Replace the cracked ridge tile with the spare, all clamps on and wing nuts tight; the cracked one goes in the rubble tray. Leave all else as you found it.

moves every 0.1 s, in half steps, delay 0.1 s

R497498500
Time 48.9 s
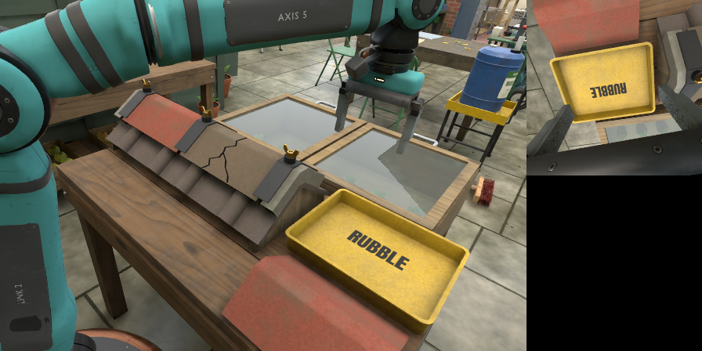C533 R553567391500600500421500562110

B496501500
B486503500
B471506500
B457508500
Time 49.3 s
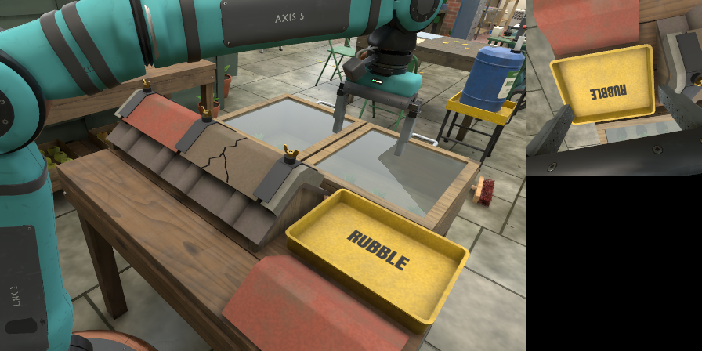C533 R551568389499600500421500562110

B446511499
B440512499
B438513499
B440512500
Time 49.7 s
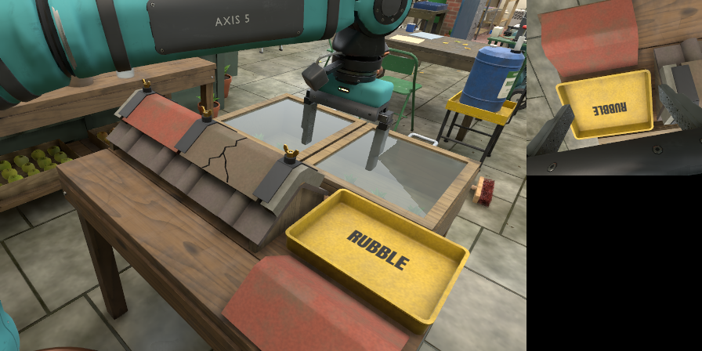C533 R533567373500600500422500562110

B445511500
B454509500
B467507499
B482504499
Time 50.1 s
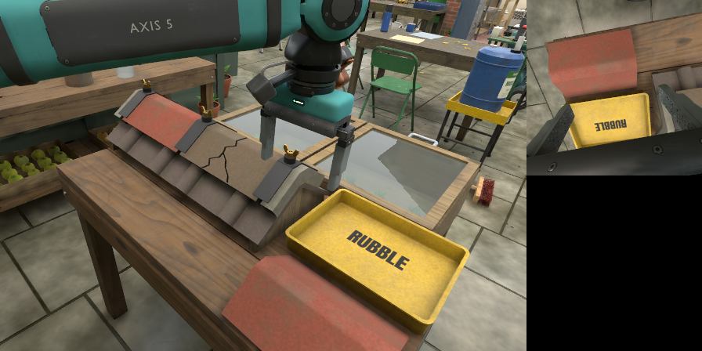C533 R517567359500600500422500562110

R499498502
hold
hold
hold
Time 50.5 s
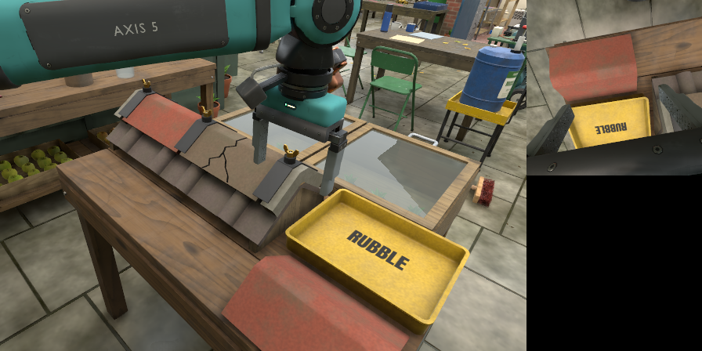C533 R516568358500600500422500562110

hold
hold
hold
R474506553500518500460
R452516606499536502460
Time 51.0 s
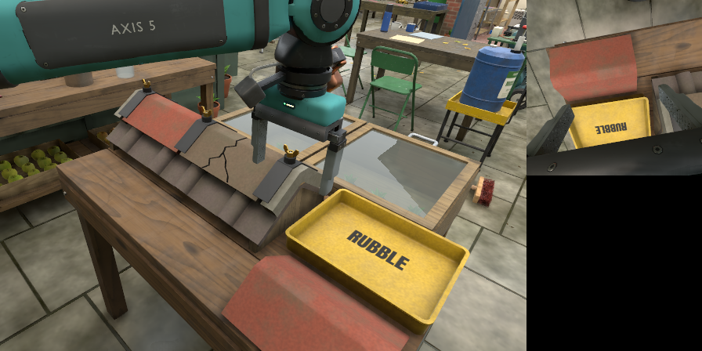C533 R515567357500600500422500562110

R431524655498552503460
R423528672498558503477
R421528675497562500500
R421526675497562500500
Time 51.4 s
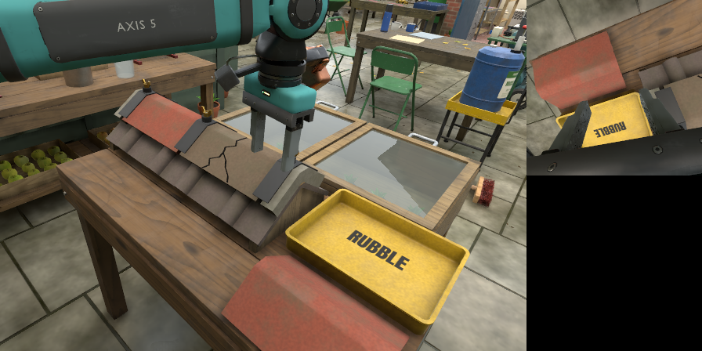C533 R507571376498600499437500578063

R420526677497564500500
R420526677497564500500
R420528677498564499500
R420528677498564499500
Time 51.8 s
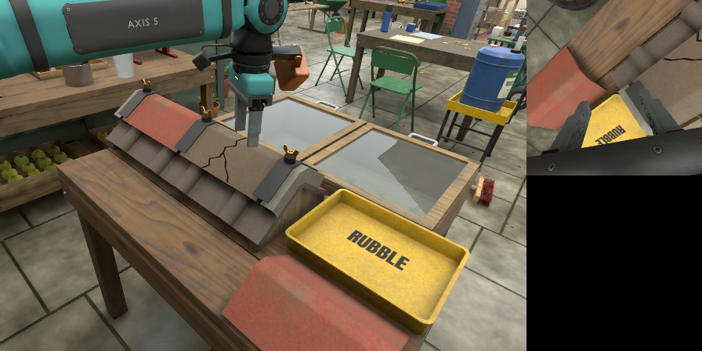C533 R496575404498600497467502594063

R421528678500566497500
R423528676500568497500
R423530676500568497500
R423528676501568498500
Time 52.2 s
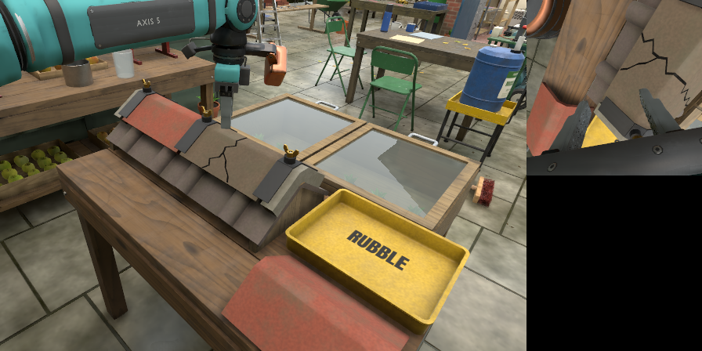C533 R484580431498600497502504600063

R423530676502570497500
R424528678502572497500
R424528678505574496500
R429526668505570496500
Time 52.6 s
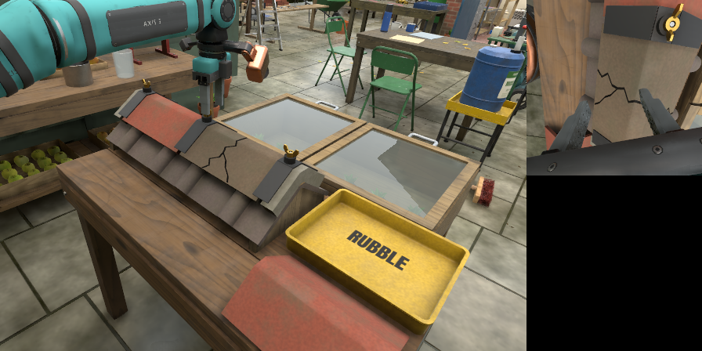C533 R472585459499600497539503592063

R446520621504552498500
R468510568
hold
hold
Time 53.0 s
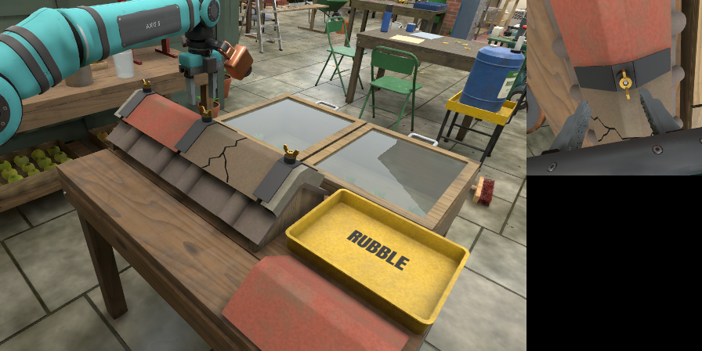C533 R463589481500600499566501576063

hold
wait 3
R501496496
R501494496
hold
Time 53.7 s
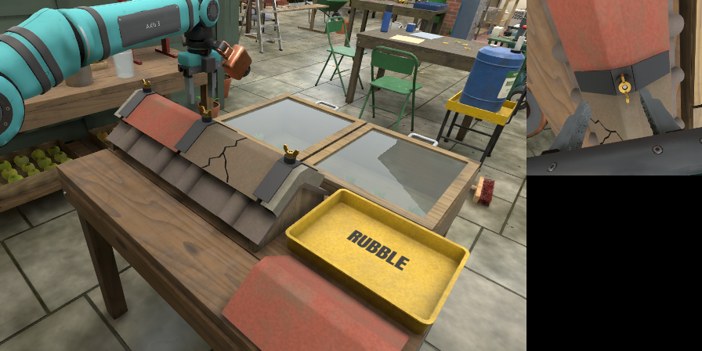C533 R462589482500600499566501575063

hold
hold
R494522501500502500500
R490546503503504500500
R488558506
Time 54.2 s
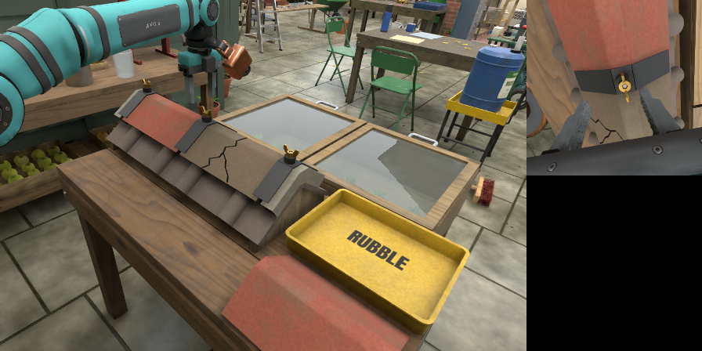C533 R462589482500600499567500575063

R486552505
R478532503
R467516501500500500500
R462504494
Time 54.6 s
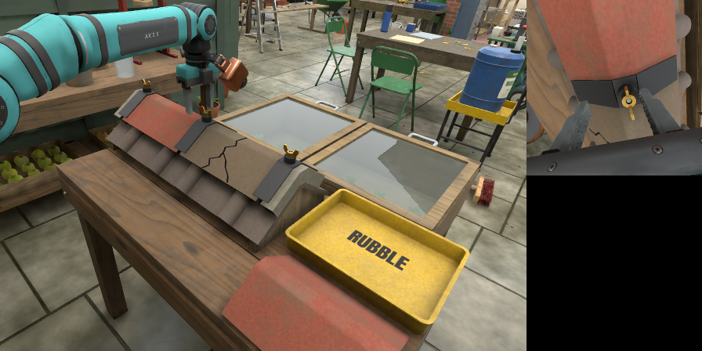C533 R460598483500600500568500574063

R463498483
R469496465
R476496448
R502496437
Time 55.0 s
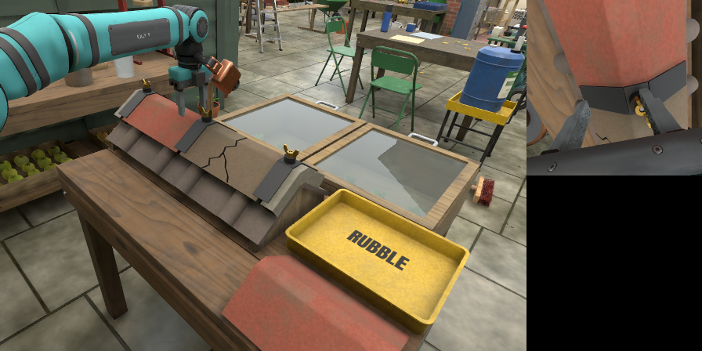C533 R455598482500600500568499574064

R533496438
R561498458
R571496485
R559496521
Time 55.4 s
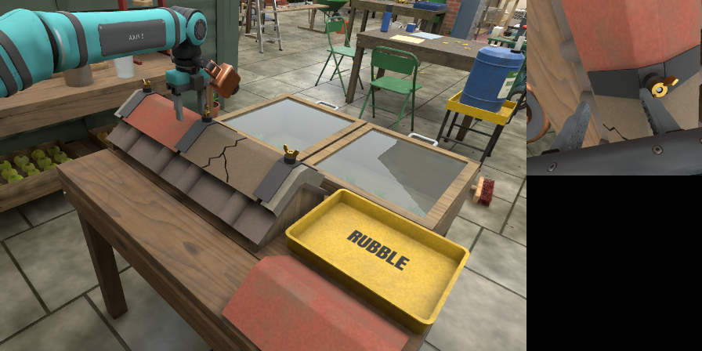C533 R457598473500600501567500574063

R538498550
R500498564
R468498564
R440496541
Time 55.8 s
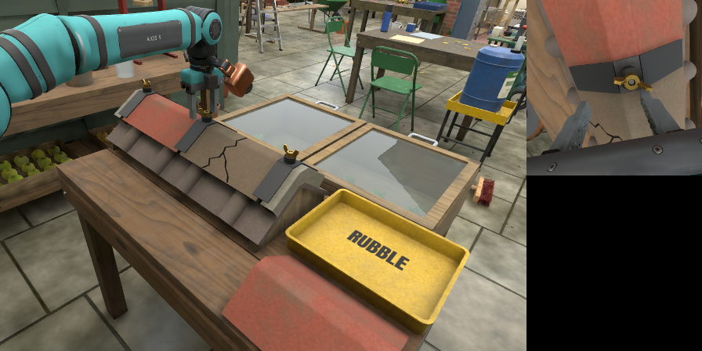C533 R464598478500600500568500574063

R427496511
R437496474
R461494444
R499496430
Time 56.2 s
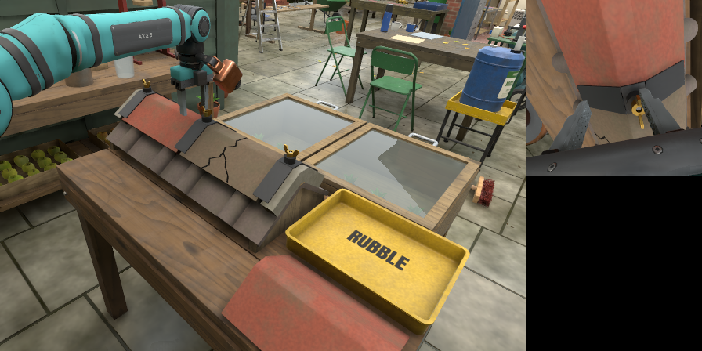C533 R455598482500600500568500574064

R532496432
R560498455
R571496485
R561498522
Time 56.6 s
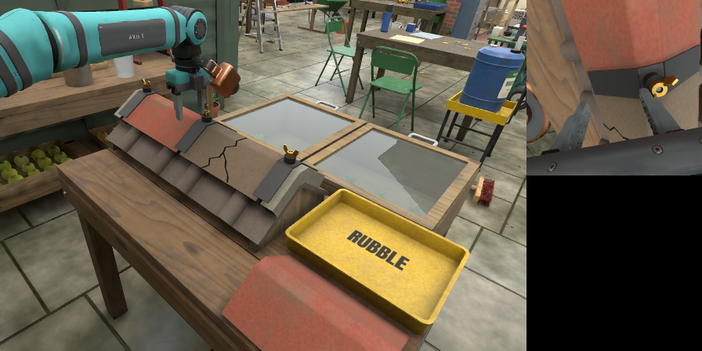C533 R457598473500600501567500574063

R537498552
R500498564
R467498562
R440496541
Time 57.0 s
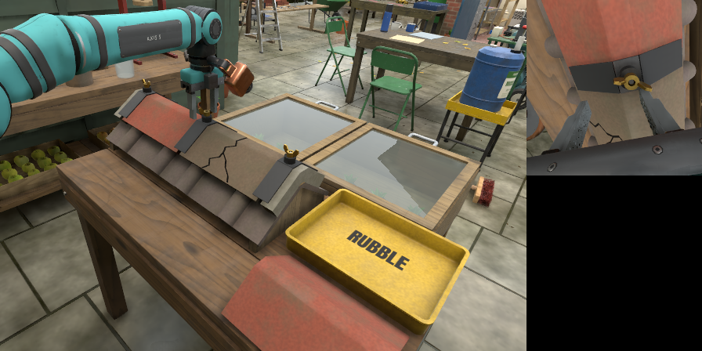C533 R464598478500600500568500574063

R427496511
R439494472
R461494444
R499496430
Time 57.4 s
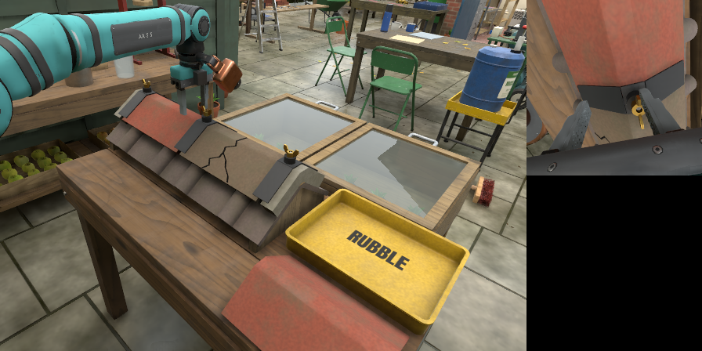C533 R455598482500600500568500574064

R532496432
R560498455
R571498485
R561498522
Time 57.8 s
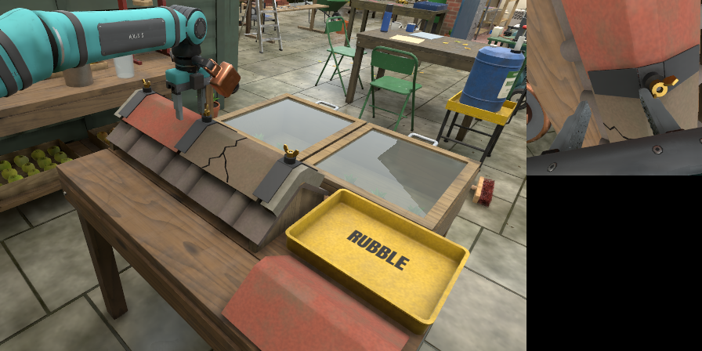C533 R457597473500600501567500574063

R537498552
R500498564
R467498562
R440496541
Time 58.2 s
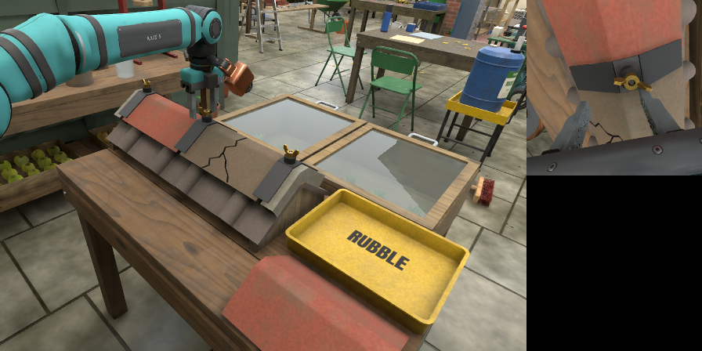C533 R464597478500600500568500574063

R427494511
R439494472
R463496443
R499496430
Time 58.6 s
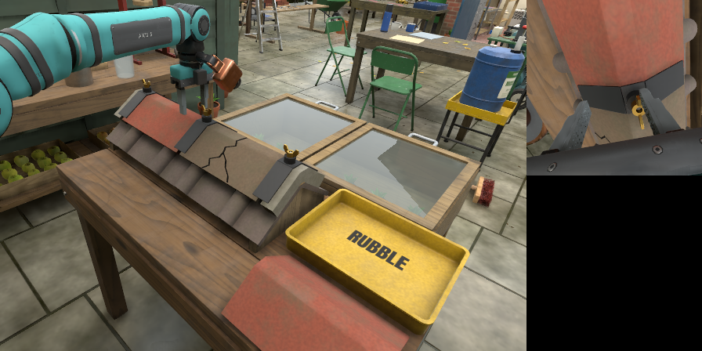C533 R455597482500600500568500574064

R534496430
R560498455
R571498485
R561498522
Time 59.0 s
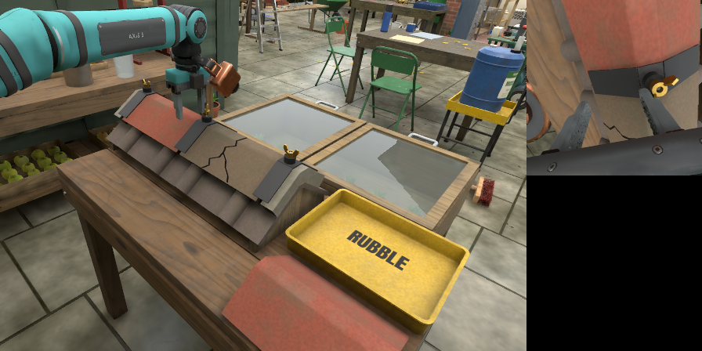C533 R457597473500600500567500574063

R537498552
R502498561
R470498558
R447496538
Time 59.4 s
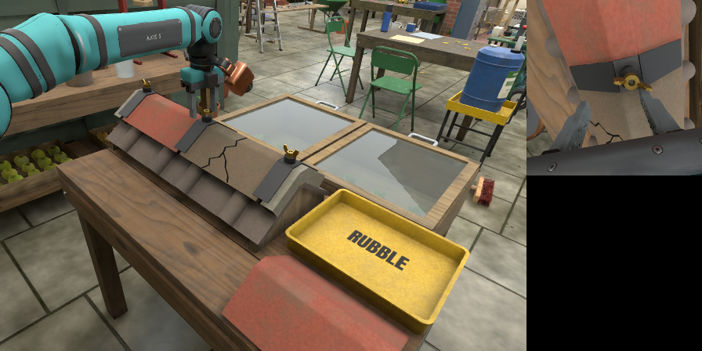C533 R464597478500600500568500574063

R438496517
R447496498
R464496488
hold
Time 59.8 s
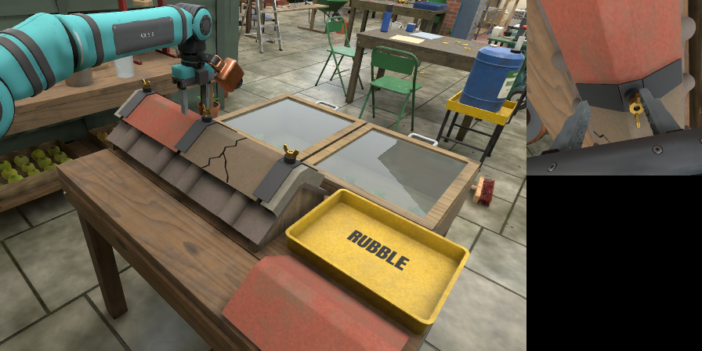C533 R457597483500600500568500573063

R498498496500498500500
R524502505500484500500
R546504512500470500492
R561512512500456500500
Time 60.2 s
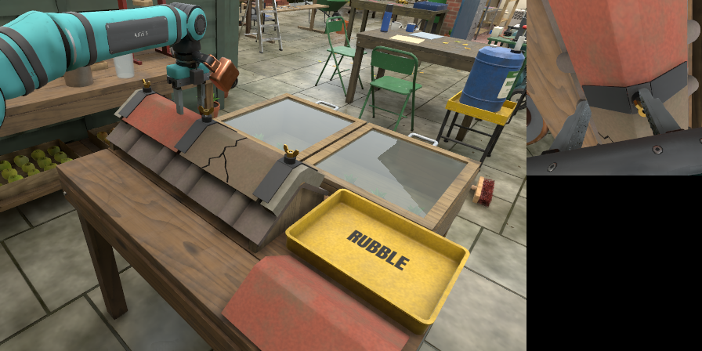C533 R455597482500600500566500575063

R562518511500454500500
R545514506500464500500
hold
hold
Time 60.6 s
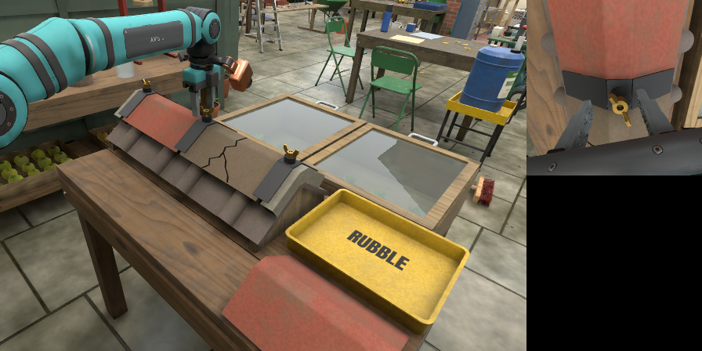C533 R464600484500600500548500588055

hold
hold
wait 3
R500496497500486500500
R500496497502470501500
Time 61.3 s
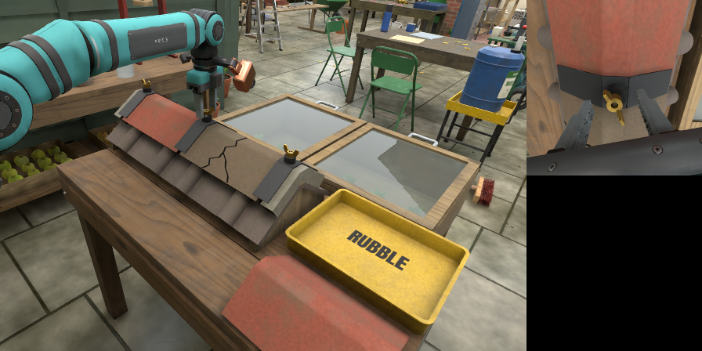C533 R465600484500600500545500589055

R498496499502458501500
R498498499502454501474
R498498499500466500500
R500498497
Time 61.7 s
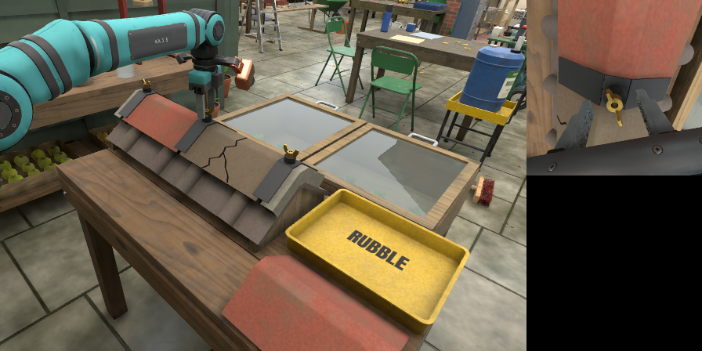C533 R465600484500600500528500596052

hold
R500496497500498500470
hold
hold
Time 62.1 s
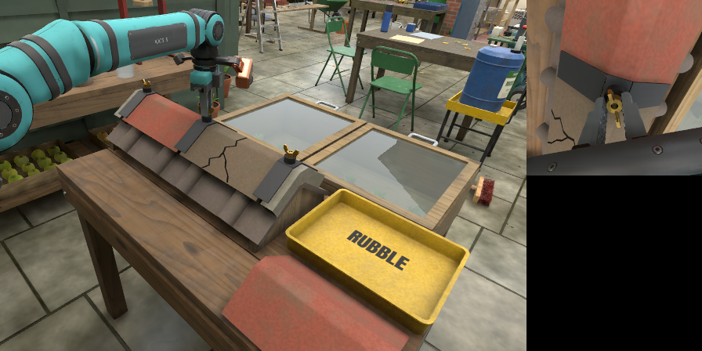C533 R465600485500600500519500598018

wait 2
R500488497
R498476499500502500500
R491460506500514500500
R478450516500532500500
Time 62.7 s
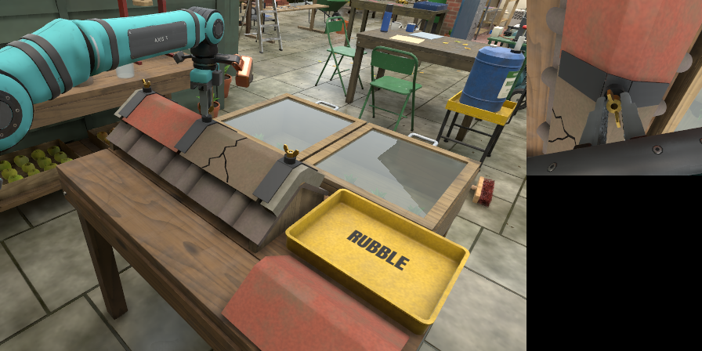C533 R465598485500600500520500598017

R461458533500560500500
R446476547500582500500
R447506545500578500500
R458534536500562500500
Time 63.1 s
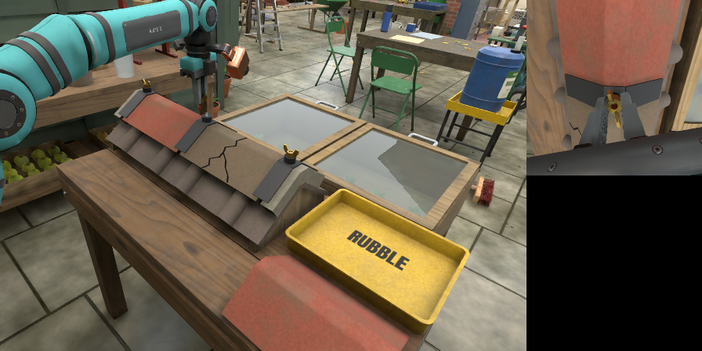C533 R459593490500600500550500587017

R476556519500536500500
R488568509
R494560501
R498546499
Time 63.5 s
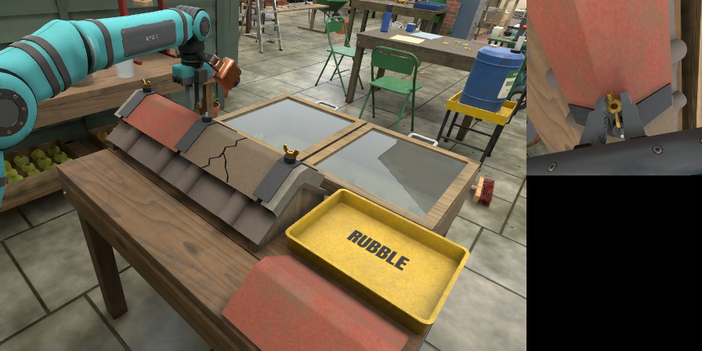C533 R455602494500600500567500575017

R500524497
hold
hold
hold
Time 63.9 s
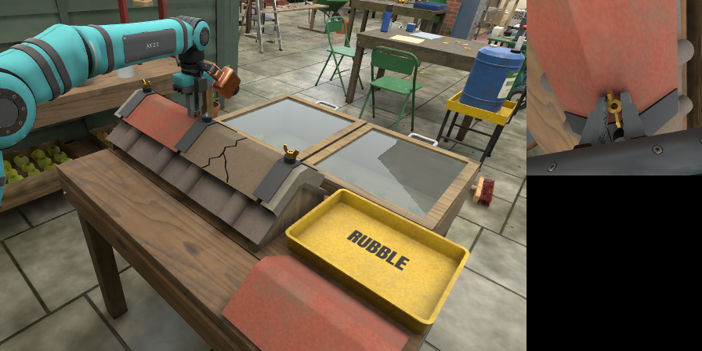C533 R455607494500600500567500574017

hold
R500496497502500501522
hold
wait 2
R501476498
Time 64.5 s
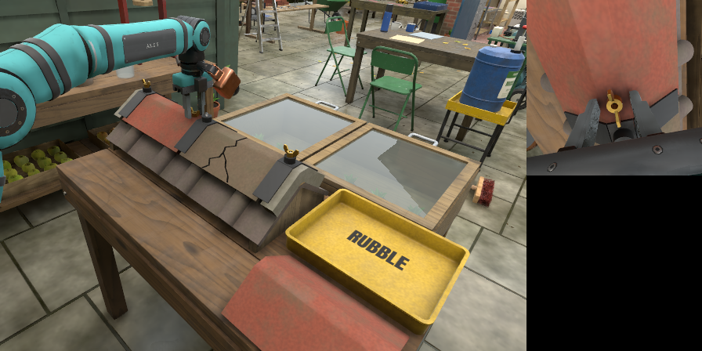C533 R455606494500600500567500574039

R501436498
R515412483500500500524
R539412457
R570438425
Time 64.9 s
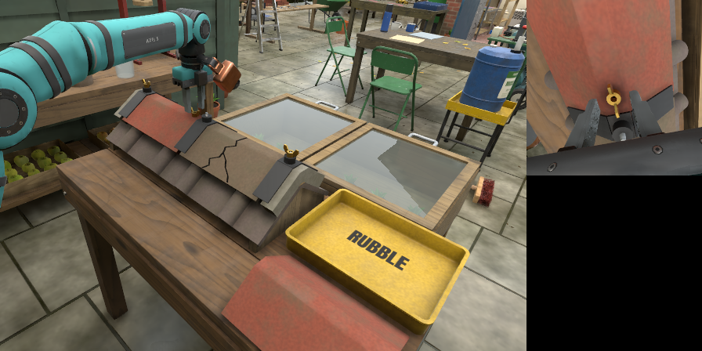C533 R455600494500600500567500574048

R599464396
R617484378
R626492369
R628496366
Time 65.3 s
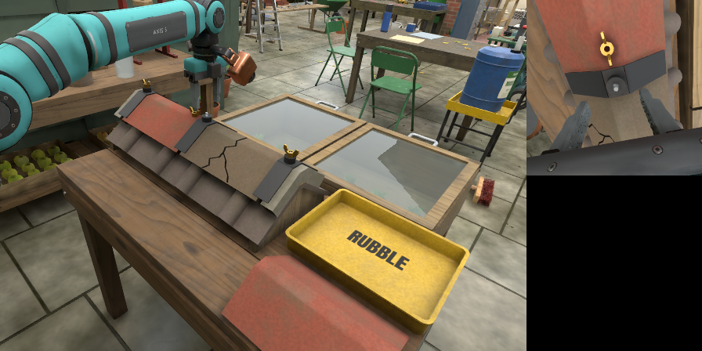C533 R468592481499600500567500574063

R628498366
R629498364
R629498364
R631498365
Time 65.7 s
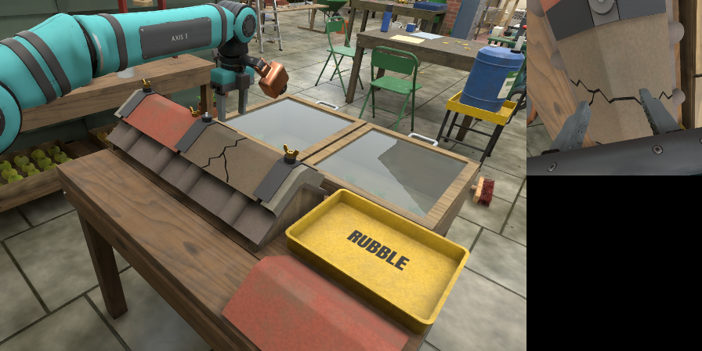C533 R488592460499600501567500575063

R628496366
R623502372
R615510381
R589512406
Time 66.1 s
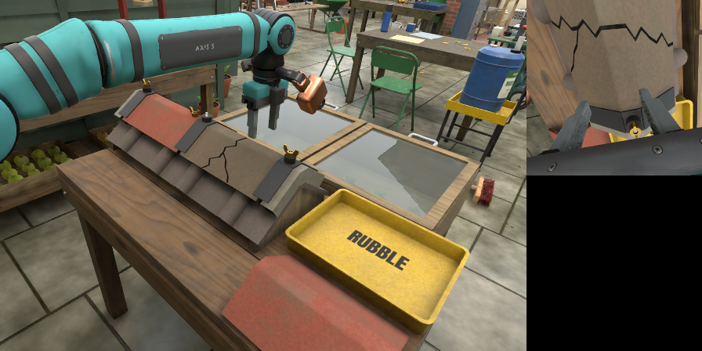C533 R508592440499600501567500574063

R554510440
hold
hold
hold
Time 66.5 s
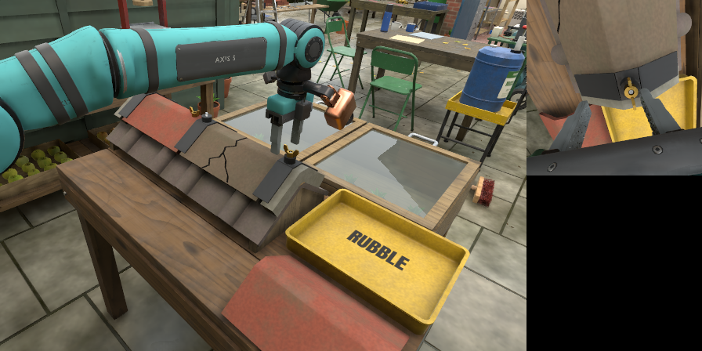C533 R520594428499600501567500574063

hold
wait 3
R496496502
R495496504
hold
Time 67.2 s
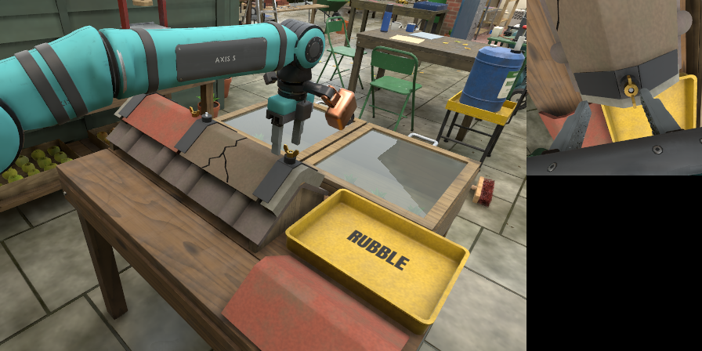C533 R520594428499600500567500574063

hold
hold
R494514508
R490528517500498497500
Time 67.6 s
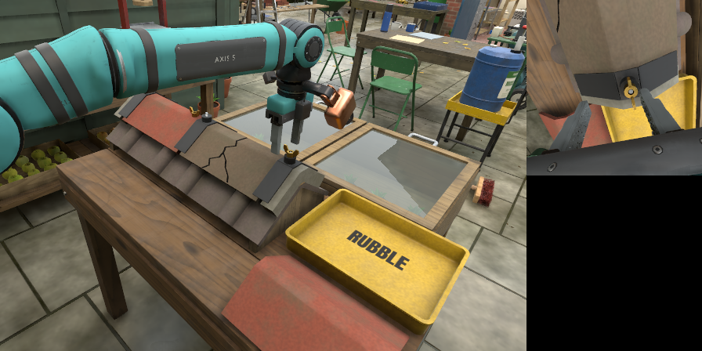C533 R520594428499600500567500574063

R479530519
R466518512
R458504499500498500500
R459498485
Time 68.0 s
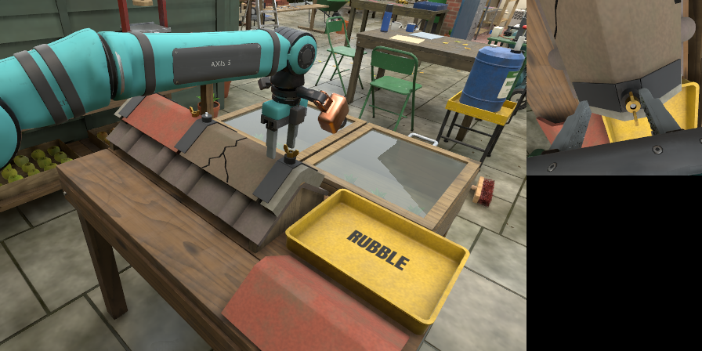C533 R517598431500600500566500575063

R468498466
R477498451
R503496438
R534496440
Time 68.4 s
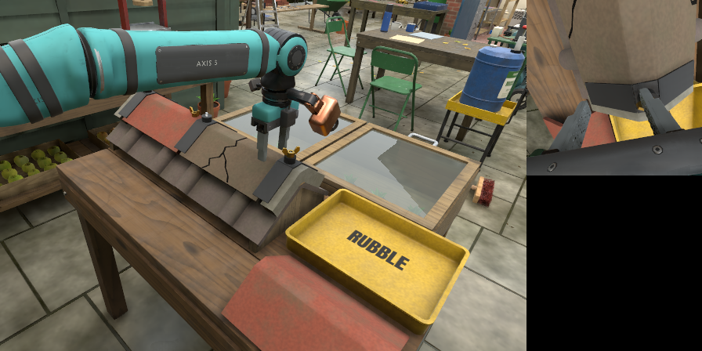C533 R512598426500600500566500575064

R558496461
R570498489
R557498524
R534498552
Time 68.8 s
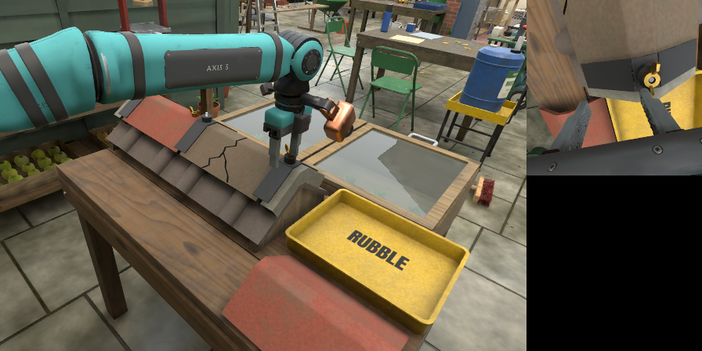C533 R520598421500600500565500576063

R497498565
R463498564
R438496541
R425494512
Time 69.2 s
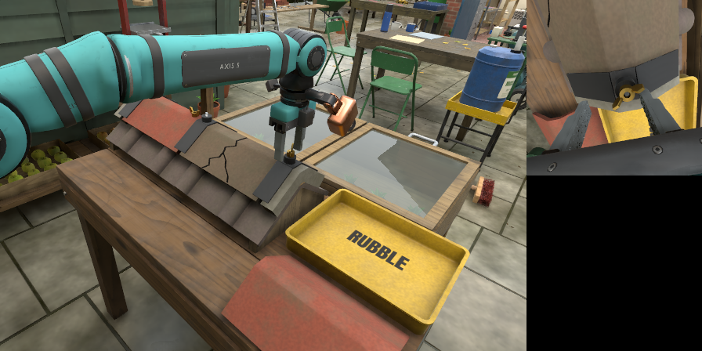C533 R521598429500600500566500575063

R437494474
R462494447
R500496433
R533498435
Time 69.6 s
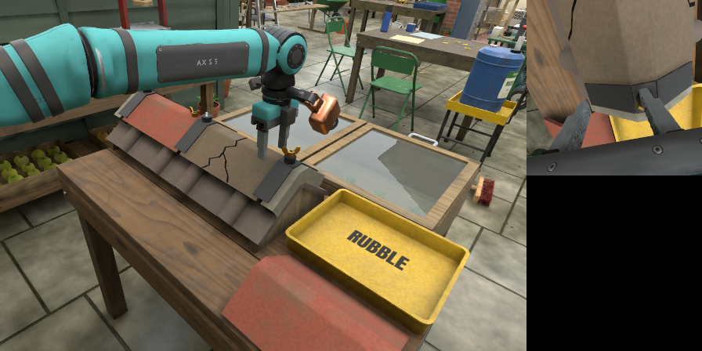C533 R512598426500600500566500575064

R558498458
R569498486
R557498524
R534498552
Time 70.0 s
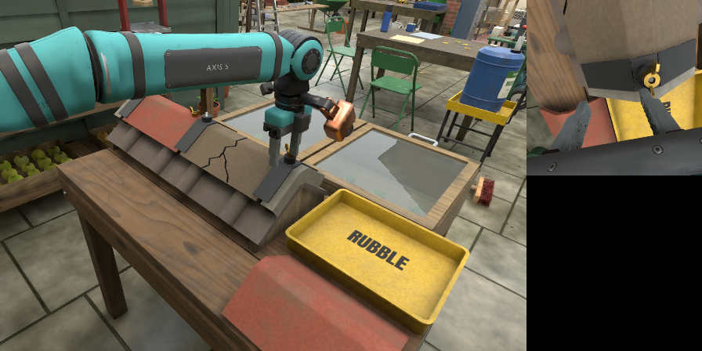C533 R520598421500600500565500576063

R496498566
R463498564
R436496540
R426494510
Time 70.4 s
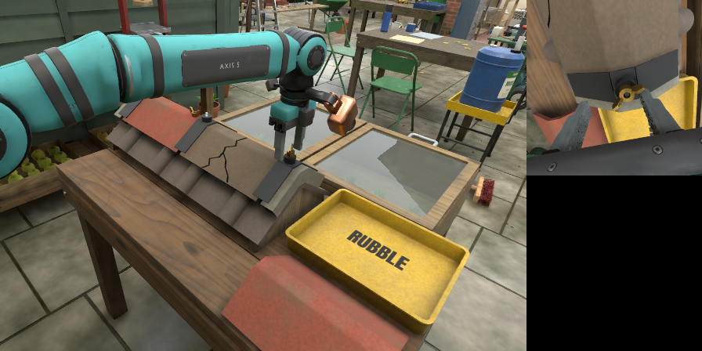C533 R521598430500600500566500575063

R437494474
R462494447
R500496433
R531496434
